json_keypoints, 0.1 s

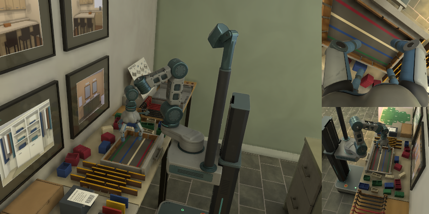R 416 62 943, 0 0 -100, 25 97 0, 110, tips 0 -63 158, 66 0 158, 0 66 158, -66 0 158. Base. Camera -83 1344 1749, 22 -88 -41, -96 -28 7
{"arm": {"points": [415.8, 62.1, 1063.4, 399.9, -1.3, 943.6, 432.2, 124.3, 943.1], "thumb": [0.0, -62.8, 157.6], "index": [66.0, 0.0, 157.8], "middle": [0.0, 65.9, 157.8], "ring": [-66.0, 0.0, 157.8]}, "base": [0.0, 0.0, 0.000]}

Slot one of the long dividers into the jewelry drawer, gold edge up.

{"arm": {"points": [419.9, 118.3, 1056.3, 397.6, 67.3, 936.5, 442.4, 168.1, 936.1], "thumb": [0.0, -50.8, 157.6], "index": [55.0, 0.0, 157.8], "middle": [0.0, 54.9, 157.8], "ring": [-55.0, 0.0, 157.8]}}
